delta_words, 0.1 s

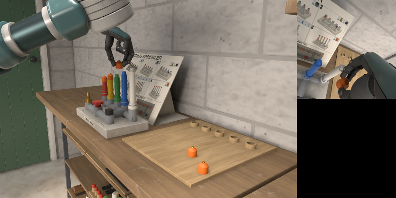R -101 69 850, 0 100 0, 96 0 29, 18, tips 14 30 124, 24 62 125, 6 63 125, -10 42 56, -22 41 51. Base. Camera 322, 0 23 97, 100 0 0

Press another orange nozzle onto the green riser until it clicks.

R left 15 up 19 away 53 ccw 9 close 15t501510497i499494498m500494498r500500500l500500500 B500500500
